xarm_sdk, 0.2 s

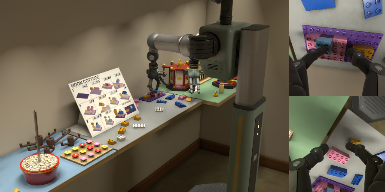R 360 -254 847, 0 1 -100, -60 80 1, 33, tips 0 -26 145, 23 103 129, 0 25 147, -23 102 129. L 578 -125 840, 0 -11 -99, 2 99 -11, 38, tips 0 28 145, 23 -99 132, 0 -27 146, -23 -97 134. Base. Camera -749 1889 1603, 54 -78 -32, -82 -57 0
right.set_servo_cartesian([359.9, -253.7, 846.9, 179.6, 0.1, -143.1])
right.set_gripper_position(220)
right.move_thumb(0.0, -25.5, 144.6)
right.move_index(23.0, 102.6, 128.9)
right.move_middle(0.0, 24.8, 146.6)
right.move_ring(-23.0, 102.5, 129.4)
left.set_servo_cartesian([578.2, -124.8, 840.2, -173.6, 0.3, 179.1])
left.set_gripper_position(253)
left.move_thumb(0.0, 28.5, 144.5)
left.move_index(23.0, -99.4, 132.1)
left.move_middle(0.0, -26.8, 146.2)
left.move_ring(-23.0, -96.7, 134.2)
base.move(0.0, 0.0, 0.0)

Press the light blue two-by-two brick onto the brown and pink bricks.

right.set_servo_cartesian([360.0, -253.4, 846.9, 179.6, 0.1, -143.1])
right.move_thumb(0.0, -25.8, 144.6)
right.move_index(23.0, 102.2, 129.2)
right.move_middle(0.0, 25.1, 146.3)
right.move_ring(-23.0, 102.4, 129.5)
left.set_servo_cartesian([578.8, -125.1, 832.4, -173.5, 0.4, 179.1])
left.set_gripper_position(254)
left.move_thumb(0.0, 28.2, 144.4)
left.move_index(23.0, -102.4, 130.1)
left.move_middle(0.0, -26.6, 145.8)
left.move_ring(-23.0, -101.1, 130.1)
base.move(-0.2, -0.1, 0.0)
